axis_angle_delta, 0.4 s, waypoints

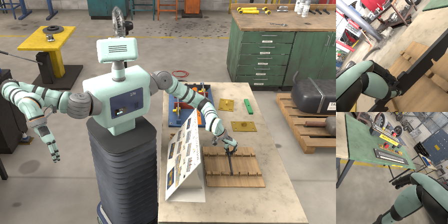R 259 -429 355, 0 0 -100, 100 0 0, 81, tips 13 -10 103, 18 89 104, 3 90 105. L 477 371 89, -1 1 -100, -62 -79 0, 0, tips 13 -31 105, 18 -43 104, 6 -43 103. Base. Camera 1233 -571 1151, -67 48 -57, 58 81 0

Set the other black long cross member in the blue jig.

right position: 0.0 0.0 0.0; rotation: -0.27 -0.96 0.00 0.1; thumb: 0.0 0.0 0.0; index: 0.0 0.0 0.0; middle: 0.0 0.0 0.0
left position: 0.0 0.0 0.9; rotation: -0.66 -0.75 -0.03 1.3; gripper: 0.0; thumb: 0.1 -2.6 -1.2; index: -0.3 1.6 -0.9; middle: -0.2 1.1 -0.7
base: 0.0 0.0 0.0
